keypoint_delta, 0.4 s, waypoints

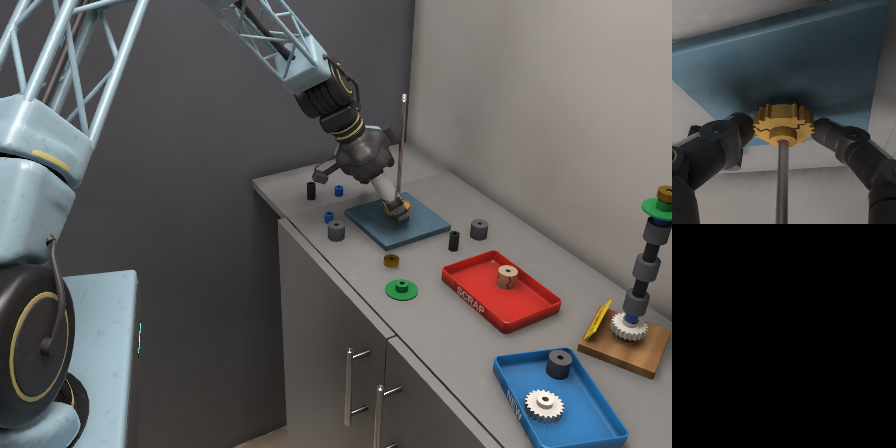R 117 665 1146, 49 86 11, -20 0 98, 44, tips 0 -35 176, 30 120 161, 0 32 178, -30 123 159. Camera 1514, 0 53 85, 100 -1 0

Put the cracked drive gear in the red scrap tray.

R501468500497501514503501485t500509498i500489508m500487497r500487510
